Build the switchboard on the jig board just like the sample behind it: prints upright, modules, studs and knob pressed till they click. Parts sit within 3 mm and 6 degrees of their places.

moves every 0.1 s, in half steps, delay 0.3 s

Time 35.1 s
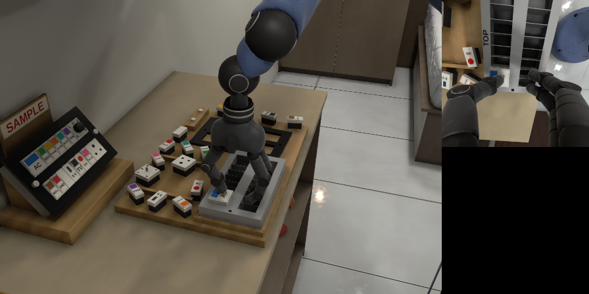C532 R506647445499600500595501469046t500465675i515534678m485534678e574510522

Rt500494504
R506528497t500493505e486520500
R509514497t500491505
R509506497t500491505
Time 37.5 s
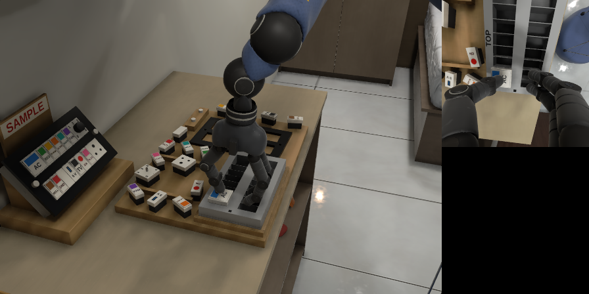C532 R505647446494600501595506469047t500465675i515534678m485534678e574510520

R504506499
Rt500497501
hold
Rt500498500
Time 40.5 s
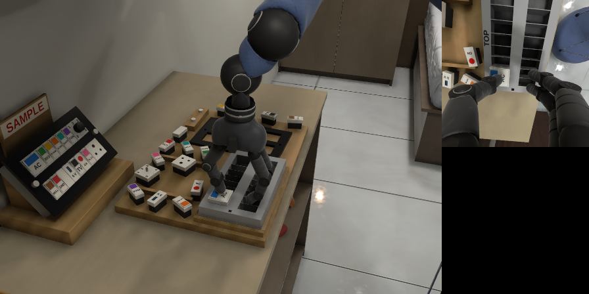C532 R506646445498600500595502469050t500462679i515534678m485534678e575509521

R483478505t500500499
R470488507
R466492508
R469492508
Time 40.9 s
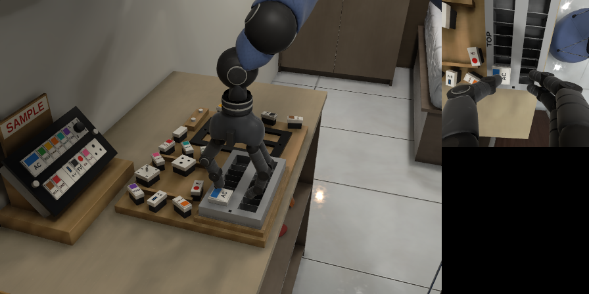C532 R505642446499600500595500469052t500462677i515536678m485536678e576508521

R480492505
R490496501
R497498500
hold
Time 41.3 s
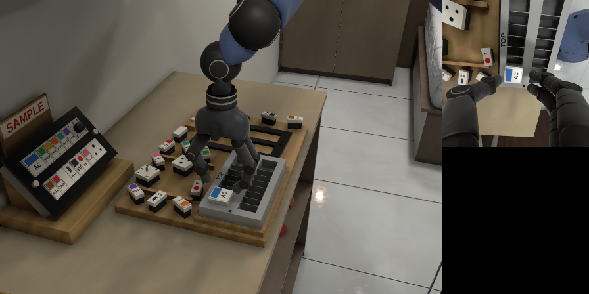C532 R498641448500600499595500469052t500462677i515536678m485536678e575509520

hold
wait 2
R499512504500496500500i500501500m500501500e494506494
R494524514500492500500e490514501
R487518538500480500500e484526529
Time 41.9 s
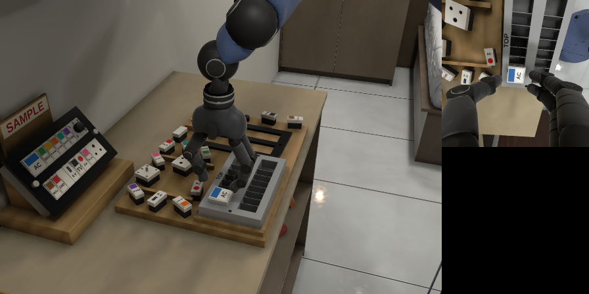C532 R497641448500600500595500469052t500462677i515536678m485536678e574509520

R478506563500466500500e483534558
R470502584500456500500e488532565
R466500594500452500500e490536568
R464496596500450500500e487544573
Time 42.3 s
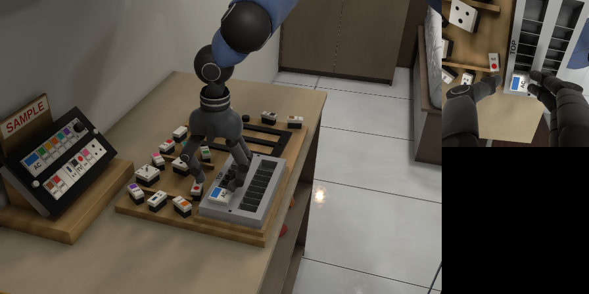C532 R494644455500600500598500481052t500462677i515537678m485537678e573512522

R464498596501448501500e489548572
R464498598501448501500e492542564
R464498598501448501500e495534552
R464496598501448501500e495534547
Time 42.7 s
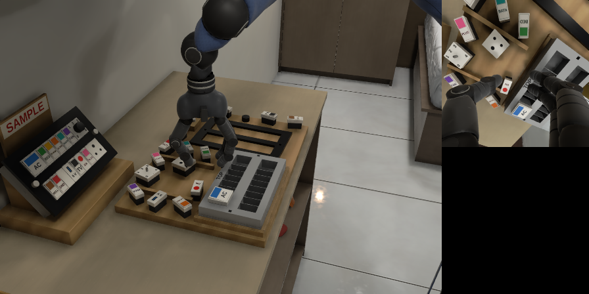C532 R487644476500600499598500518052t500462677i515537678m485537678e572519539

R464498598501448501500e495538544
R464498598501448501500e495534535
R464498596503450500500e497522523
R467496590501452501500e493524521
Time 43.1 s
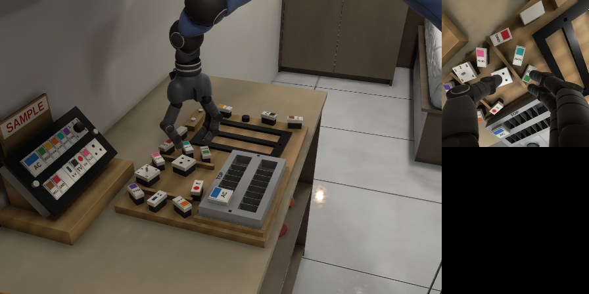C532 R478645499500600499584500555052t500462677i515537678m485537678e572526552

R470496579501456501500e494522517
R481502558501470501500e494514506
R488504531501484501500
R496506510501492501500
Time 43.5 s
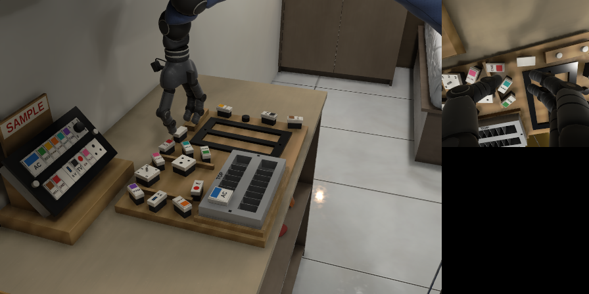C532 R471645520500600499558501582052t500462677i515537678m485537678e572532560

R501512501
R501510499
hold
hold
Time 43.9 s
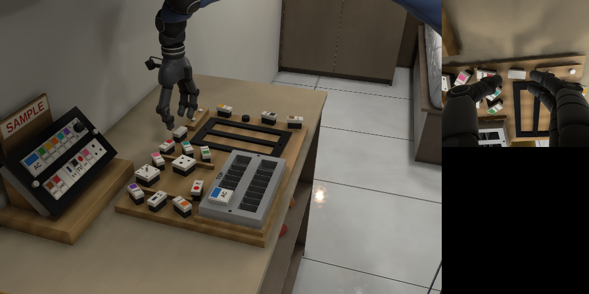C532 R468646527500600499548501588052t500462677i515537678m485537678e572533561

hold
hold
hold
hold
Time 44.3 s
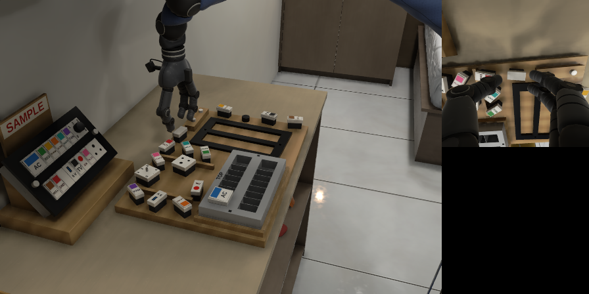C532 R468648527500600500548500588052t500462677i515537678m485537678e572534561

R506502500
R508510500
R507520502
R503528500t500505500i500496500m500496500e486532511
R501526499i500495500m500495500e484534510
R501520499t500506500i500495500
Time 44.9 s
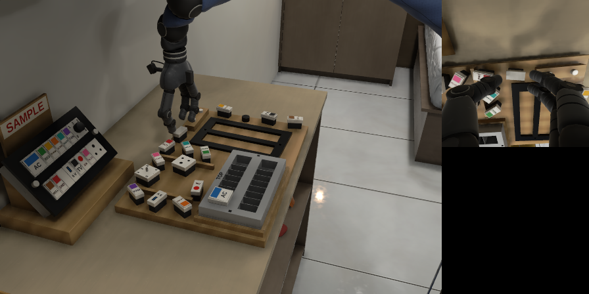C532 R469650527500600500548500588052t500462677i515537678m485537678e572534562

R503508497t500506500i500495500m500495500
Rt500501500i500495500m500495500
Rt500501500i500499500m500500501
Rt500504498i500498499m500499499
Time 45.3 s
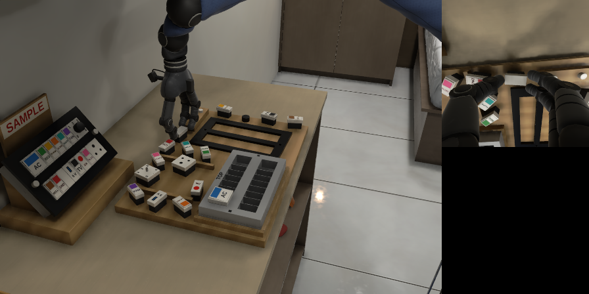C532 R469655527500600500548500588043t500467677i515533678m485532678e570539565

Rt500508498i500496499m500497499
Rt500510497i500494498m500495498
R501496499t500508498
Rt500508498i500493499m500494499
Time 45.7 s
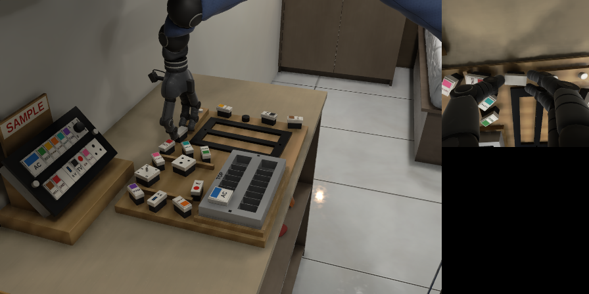C532 R469655527500600500548500588040t500468676i515532678m485531678e570539565

Rm500495499
hold
R503490494500502500500
R507478490500504500500
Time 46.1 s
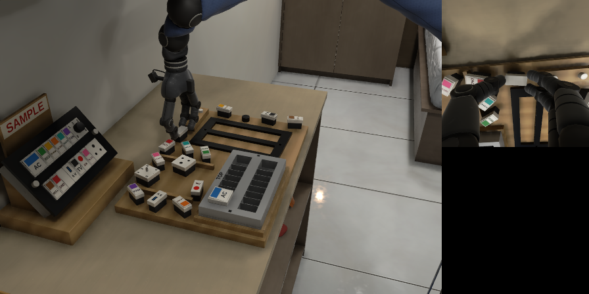C532 R469655527500600500548500588039t500469676i515532678m485531678e570539565

R519458473501512499500
R532434450501526499500
R544434427500538500500
R554456415500544500500
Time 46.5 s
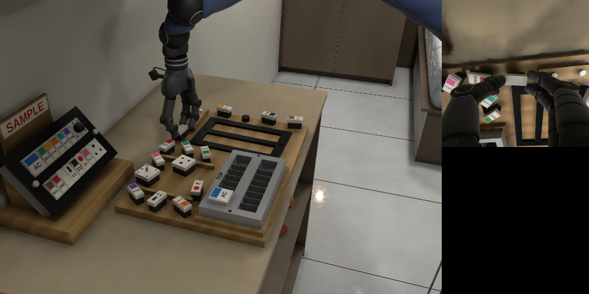C532 R471651525500600500552500585039t500469676i515532678m485531678e572537564

R557480409501548499500
R557494406501548499500e493500490
R558498405499548499500e498482477
R561498405499548499500e496482476
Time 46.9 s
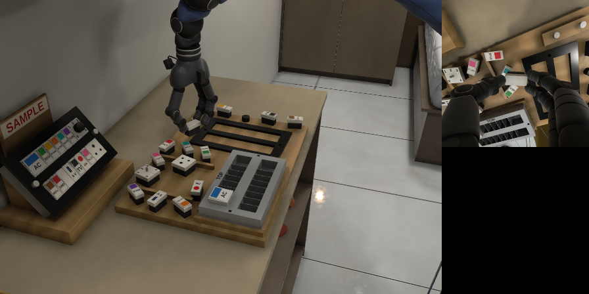C532 R480641510499600500573500568039t500469676i515532678m485531678e574533565

R560496406499550499500e489500480
R558498408499550499500e491494473
R558500408499548499500e492484463
R560496406500548500500e486492466
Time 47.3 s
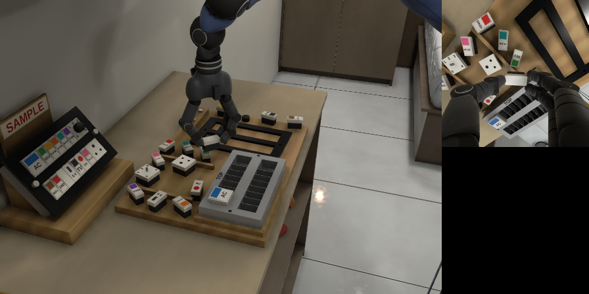C532 R493641489499600500593500537039t500469676i515532678m485531678e574530561

R560496406500548500500e479506470
R557500409499548499500e476512470
R551500417499544499500
R542498431499536499500e485504470
